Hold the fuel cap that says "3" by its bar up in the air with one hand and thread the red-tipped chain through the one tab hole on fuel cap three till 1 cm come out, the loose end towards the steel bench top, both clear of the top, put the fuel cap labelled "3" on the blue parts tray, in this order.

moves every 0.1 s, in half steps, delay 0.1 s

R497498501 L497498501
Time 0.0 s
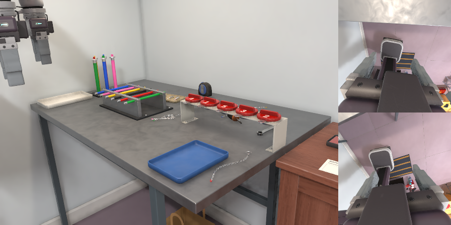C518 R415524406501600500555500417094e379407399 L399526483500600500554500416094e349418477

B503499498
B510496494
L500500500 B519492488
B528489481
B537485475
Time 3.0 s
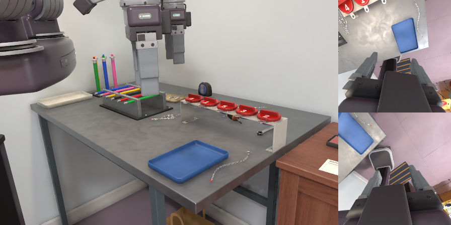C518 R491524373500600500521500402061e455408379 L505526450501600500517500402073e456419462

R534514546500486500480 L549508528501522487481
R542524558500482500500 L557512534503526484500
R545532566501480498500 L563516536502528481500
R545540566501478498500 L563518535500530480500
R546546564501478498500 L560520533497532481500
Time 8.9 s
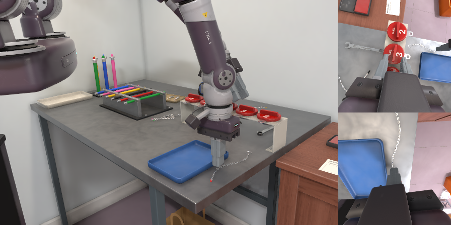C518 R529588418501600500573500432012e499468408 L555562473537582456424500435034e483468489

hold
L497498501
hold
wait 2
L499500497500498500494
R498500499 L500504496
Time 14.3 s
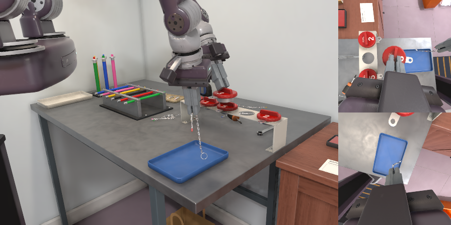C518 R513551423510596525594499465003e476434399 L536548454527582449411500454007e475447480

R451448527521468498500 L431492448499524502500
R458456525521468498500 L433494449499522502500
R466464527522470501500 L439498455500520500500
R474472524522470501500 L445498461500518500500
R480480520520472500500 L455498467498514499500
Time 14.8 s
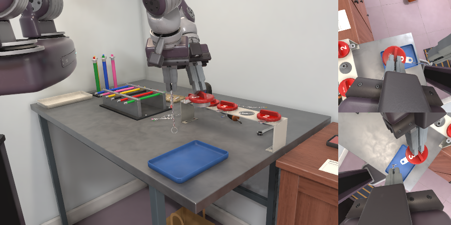C518 R500537431501589546600500497003e462428393 L517547439515582445403500475007e468441472

R486484516517476501500 L463498475498512499500
R491490511513482501500 L473498482499508502500
R494492508510486502500 L483498488499506502500
R496494505506492501500 L492498494
R497498503503496499500
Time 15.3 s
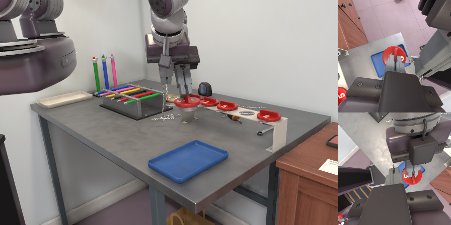C518 R497534434491582556599500515003e464430392 L510546434510582443401500483007e467440470

hold
hold
hold
L497498501
hold
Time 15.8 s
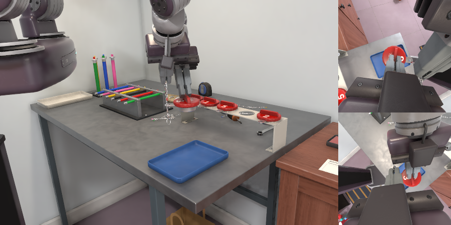C518 R497534434491582557599500516003e464430392 L510546434509582443401500483007e467440470

hold
L497498503
hold
hold
hold
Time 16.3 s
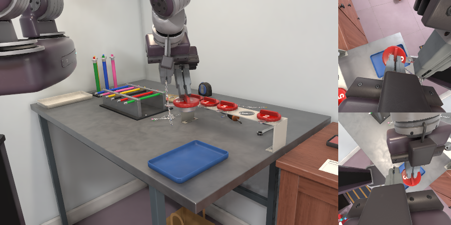C518 R497534434491582557599500516003e464430392 L509547434510582443401500483007e467440470

hold
hold
hold
hold
hold
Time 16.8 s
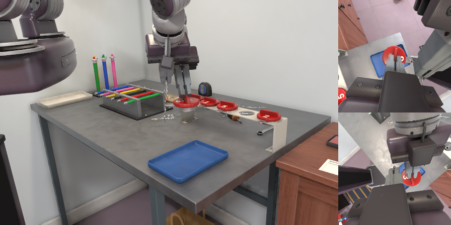C518 R497534434491582557599500516003e464430392 L509547434509582443401500483007e467440470

hold
hold
hold
hold
hold
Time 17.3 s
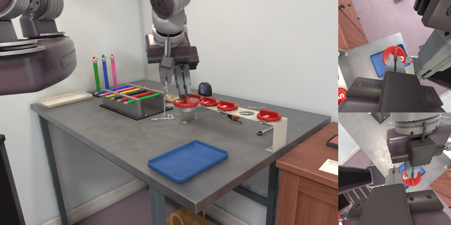C518 R497534434491582557599500516003e464430392 L509547434509582443401500483007e467440470

hold
hold
hold
hold
hold
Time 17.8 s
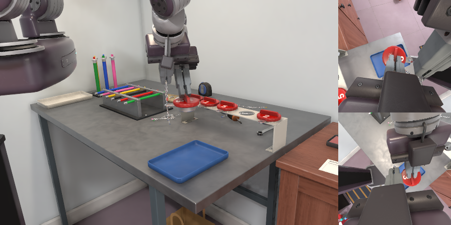C518 R497534434491582557599500516003e464430392 L509547434509582443401500483007e467440470

hold
hold
hold
hold
hold
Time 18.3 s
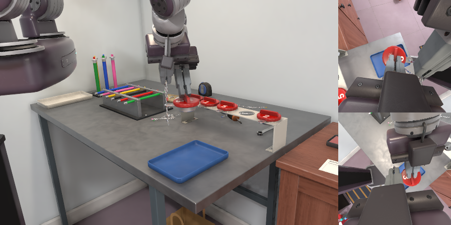C518 R497534434491582557599500516003e464430392 L509547434509582443401500483007e467440470

hold
hold
hold
hold
hold
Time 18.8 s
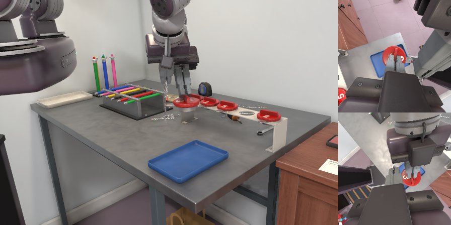C518 R497534434491582557599500516003e464430392 L509547434509582443401500483007e467440470

hold
hold
hold
hold
hold
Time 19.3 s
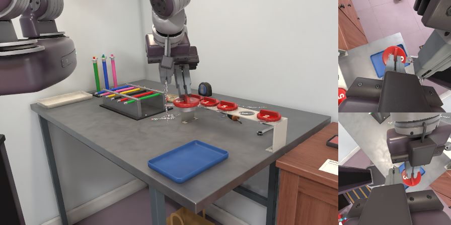C518 R497534434491582557599500516003e464430392 L509547434509582443401500483007e467440470

hold
hold
hold
hold
hold
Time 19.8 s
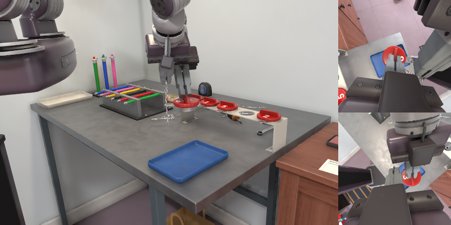C518 R497534434491582557599500516003e464430392 L509547434509582443401500483007e467440470

hold
hold
hold
hold
hold
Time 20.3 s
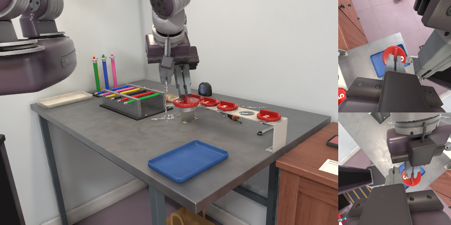C518 R497534434491582557599500516003e464430392 L509547434509582443401500483007e467440470

hold
R496498498
R498500495
R498500495
R498502495 L498498499
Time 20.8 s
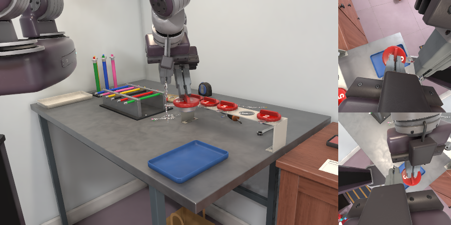C518 R497534434491582557599500516003e464430392 L509547434510582443401500483007e467440470

R497504497
R498506499
R498510499
R498512499
R497514501
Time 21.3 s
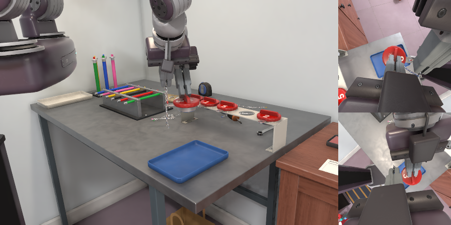C518 R497536433491582557599500517003e466432392 L509547434510582443401500483007e467440470

R497516501
R497516501
R498516499
R498514499
R497512501
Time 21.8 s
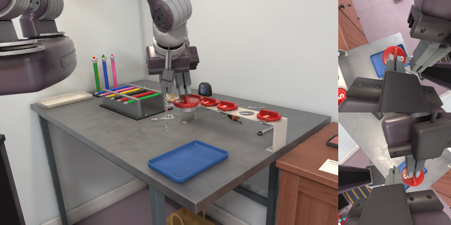C518 R497541433491582557599500517003e467435392 L509547434510582443401500483007e467440470

R497512501
R498508499
R498504499
hold
hold
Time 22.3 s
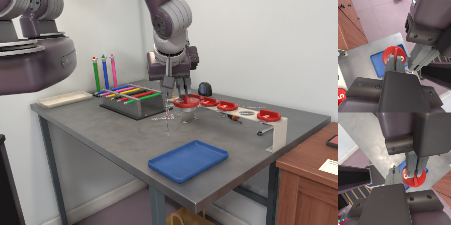C518 R497544433491582557599500516003e469437393 L509547434509582443401500483007e467440470

hold
hold
hold
hold
hold
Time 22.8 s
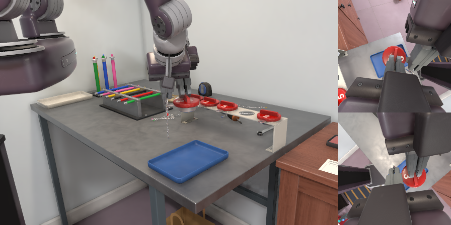C518 R497544433491582557599500516003e469437393 L509547434510582443401500483007e467440470

hold
hold
hold
hold
hold
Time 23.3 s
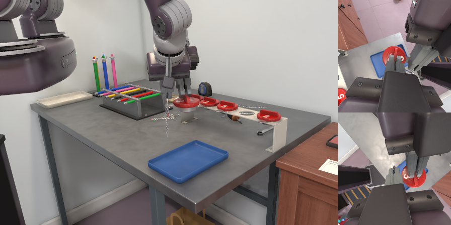C518 R497544433491582557599500516003e469437393 L509547434510582443401500483007e467440470

hold
hold
hold
hold
hold
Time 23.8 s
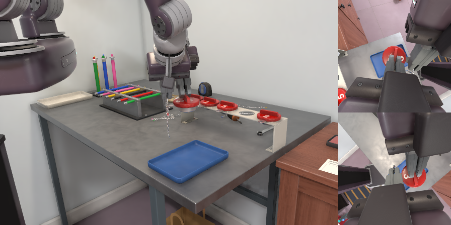C518 R497544433491582557599500516003e469437393 L509547434509582443401500483007e467440470

hold
hold
hold
hold
hold
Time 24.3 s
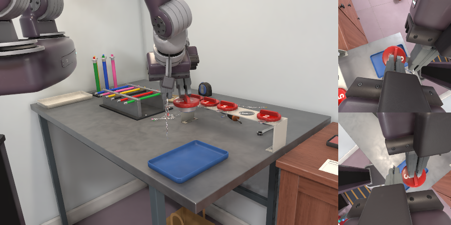C518 R497544433491582557599500516003e469437393 L509547434510582443401500483007e467440470

hold
hold
hold
hold
hold
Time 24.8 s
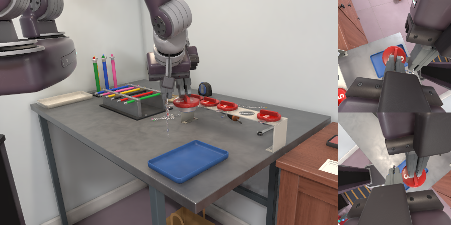C518 R497544433491582557599500516003e469437393 L509547434509582443401500483007e467440470

hold
hold
hold
hold
hold
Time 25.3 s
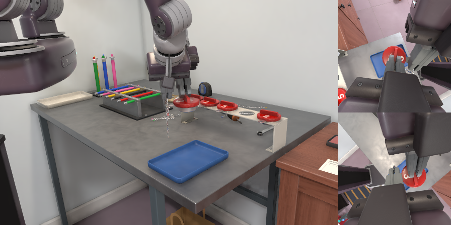C518 R497544433491582557599500516003e469437393 L509547434510582443401500483007e467440470

hold
hold
hold
hold
hold
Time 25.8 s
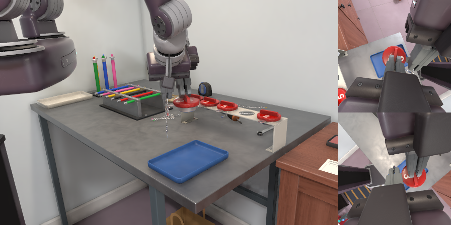C518 R497544433491582557599500516003e469437393 L509547434510582443401500483007e467440470

hold
hold
hold
hold
hold
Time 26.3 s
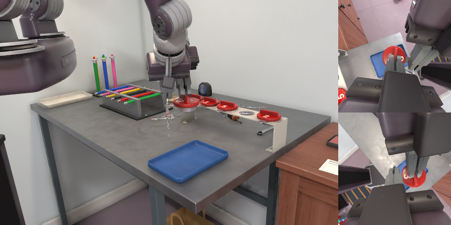C518 R497544433491582557599500516003e469437393 L509547434510582443401500483007e467440470

hold
hold
hold
hold
hold
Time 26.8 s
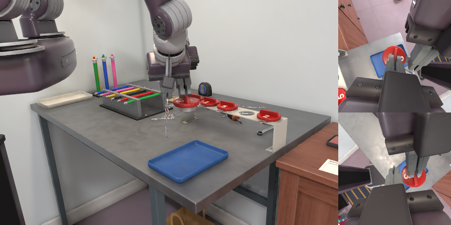C518 R497544433491582557599500516003e469437393 L509547434510582443401500483007e467440470

hold
hold
hold
hold
hold
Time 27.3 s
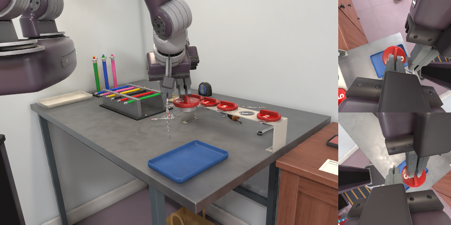C518 R497544433491582557599500516003e469437393 L509547434510582443401500483007e467440470

hold
hold
hold
hold
hold
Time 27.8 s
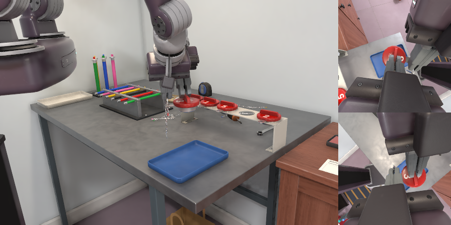C518 R497544433491582557599500516003e469437393 L509547434510582443401500483007e467440470

hold
hold
hold
hold
hold
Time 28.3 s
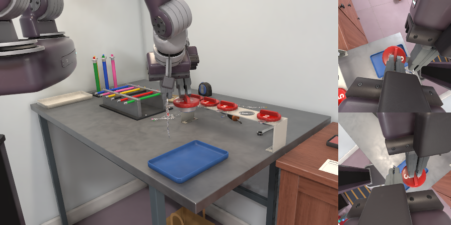C518 R497544433491582557599500516003e469437393 L509547434509582443401500483007e467440470

hold
hold
hold
hold
hold
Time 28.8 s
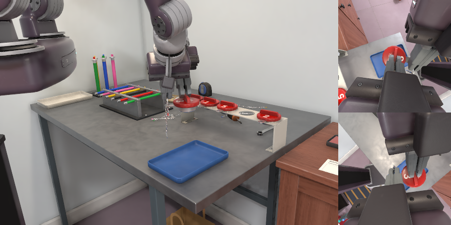C518 R497544433491582557599500516003e469437393 L509547434510582443401500483007e467440470

hold
R497506501 L497506501
R497516501 L497516501
R498530499 L500530500
R498544499 L500542500
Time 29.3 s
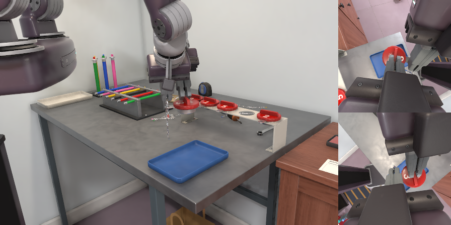C518 R497547433491582557599500517003e470440393 L509549434509582443401500483007e468443470

R498556499 L498554499
R498564499500500500500 L500562500
R498568499 L500566500
R498568499e512534503 L500568500e523558497
R500568500 L499568502
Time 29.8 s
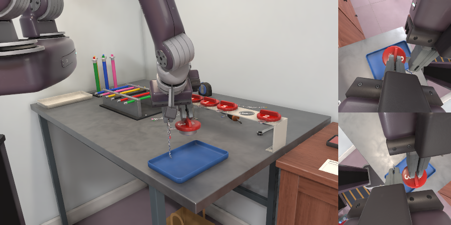C518 R498562433490582557599501517003e476452394 L510564434509582443401499484007e473455469

R502566501 L502564501
R513556501 L514556504
R524544504 L522544505
R523532503 L522530505
R514522502 L515520505
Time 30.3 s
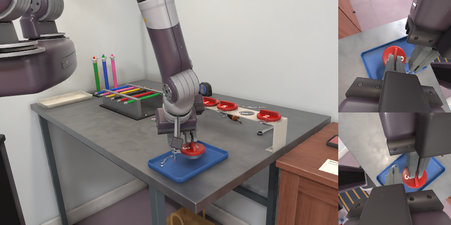C518 R501579433490582557599501517003e482467395 L513581434509582443401499484007e478471469

R508512501 L509512504
R504508502 L504508502
hold
hold
L497500501
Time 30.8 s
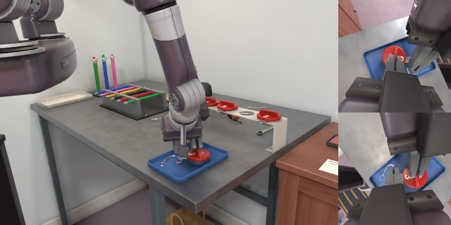C518 R503583434490582557599500517003e483472395 L516585435509582443401500483007e479476470

hold
R499498502500500500512 L498500499500500500519
hold
hold
L497498501
hold
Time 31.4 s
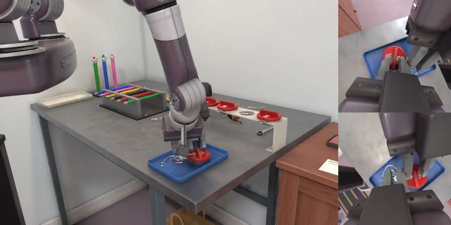C518 R504583434490582557599500517015e484472396 L516586435509582443401500483026e479476470

hold
R498498499
R498492495 L498490504
R500482491 L496482509
R499468487 L495468515
R500456480 L493456521
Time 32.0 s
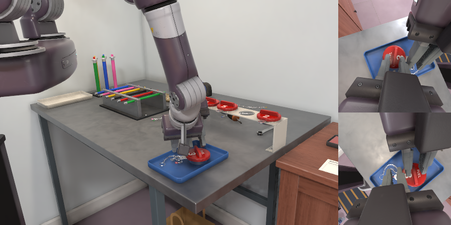C518 R504580432490582557599500517015e483468394 L515583436510582443401500483026e478472471

R502444475 L491444525
R503438473 L492436527
R502440475 L493438525
R502450481 L493450521
R501464487e502470490 L495464515e493480506
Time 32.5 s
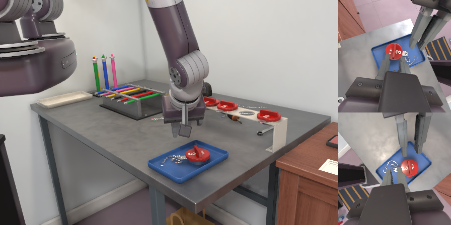C518 R505567426491582557599500516015e480457390 L514569442510582443401500483026e476460475

R500478491 L498478510
R500488496 L499488506
Le507492499
hold
hold
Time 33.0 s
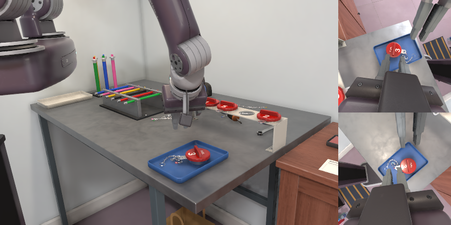C518 R505561424490582557599500517015e480452388 L514564445510582443401500483026e474455477

hold
hold
hold
hold
hold
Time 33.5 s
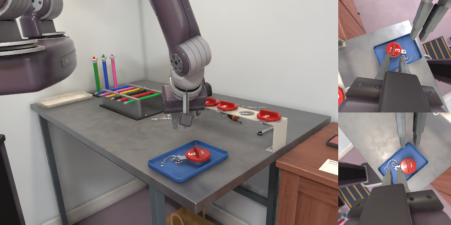C518 R505561424490582557599500517015e480452388 L514564445509582443401500483026e474455477

hold
hold
hold
hold
hold
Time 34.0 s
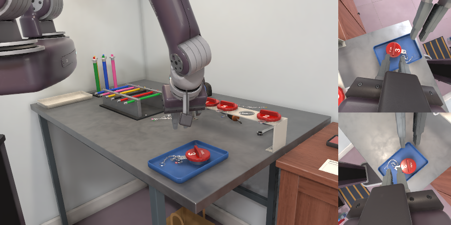C518 R505561424490582557599500517015e480452388 L514564445509582443401500483026e474455477

done
